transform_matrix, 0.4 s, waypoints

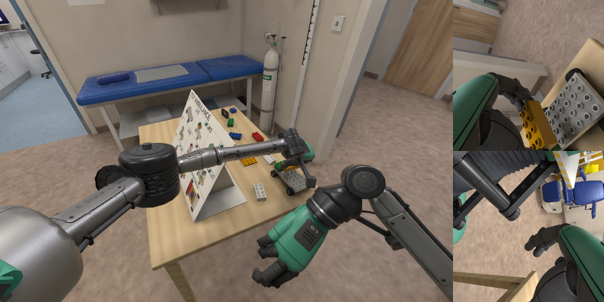R 331 19 143, 14 45 -88, -96 30 0, 76, tips 15 1 124, 24 92 125, 6 92 125, -10 40 66, -21 39 60. L 688 3 85, 37 34 -87, -67 74 1, 58, tips 16 -8 124, 24 -81 125, 7 -80 125, -10 -43 56, -22 -42 51. Base. Head 20 32. Camera 144 31 558, 72 29 -63, 34 -94 -5
right matrix: -0.258 -0.955 0.143 0.331 -0.843 0.295 0.450 0.019 -0.473 -0.005 -0.881 0.143; gripper: 0.076; thumb: 0.015 0.001 0.124; index: 0.024 0.092 0.125; middle: 0.006 0.092 0.125; ring: -0.010 0.040 0.066; little: -0.021 0.039 0.060
left matrix: -0.646 -0.670 0.365 0.688 -0.578 0.742 0.338 0.003 -0.498 0.007 -0.867 0.085; gripper: 0.058; thumb: 0.016 -0.008 0.124; index: 0.024 -0.081 0.125; middle: 0.007 -0.080 0.125; ring: -0.010 -0.043 0.056; little: -0.022 -0.042 0.051
base: 0.000 0.000 0.000
head: 0.349 0.550

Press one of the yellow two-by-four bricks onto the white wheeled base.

right little: -0.021 0.040 0.059
left matrix: -0.646 -0.670 0.365 0.695 -0.579 0.742 0.338 0.004 -0.497 0.007 -0.868 0.074; gripper: 0.043; thumb: 0.018 -0.038 0.119; index: 0.022 -0.065 0.123; middle: 0.006 -0.064 0.121
head: 0.347 0.552
